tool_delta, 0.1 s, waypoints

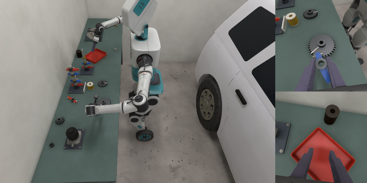R -416 1018 1498, -37 93 -2, -4 0 100, 45. L -243 1041 771, 0 76 65, 100 0 0, 30. Base. Camera 1129, 3 74 67, 100 -4 0

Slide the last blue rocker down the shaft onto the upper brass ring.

R500500500501501499500 L573470522512501487470 B500500500
